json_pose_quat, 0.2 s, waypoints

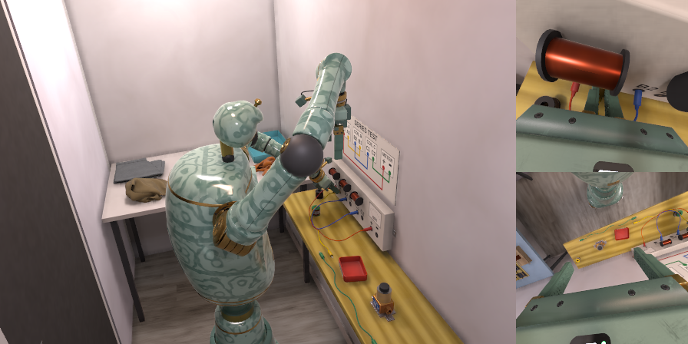R 333 -100 587, 0 0 -100, 0 100 0, 110. L 491 488 86, 66 13 -74, 18 -98 -1, 11. Base. Camera 81 -1139 1072, 3 89 -46, 99 -8 -8
{"right": {"position": [0.333, -0.100, 0.587], "rotation": [0.002, 0.000, -1.000, 0.000], "gripper": 0.110}, "left": {"position": [0.491, 0.488, 0.086], "rotation": [0.039, -0.929, -0.082, -0.358], "gripper": 0.011}, "base": [0.000, 0.000, 0.000]}

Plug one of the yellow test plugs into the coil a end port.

{"right": {"position": [0.333, -0.101, 0.587]}, "left": {"position": [0.490, 0.487, 0.086], "rotation": [0.038, -0.928, -0.081, -0.361], "gripper": 0.000}}
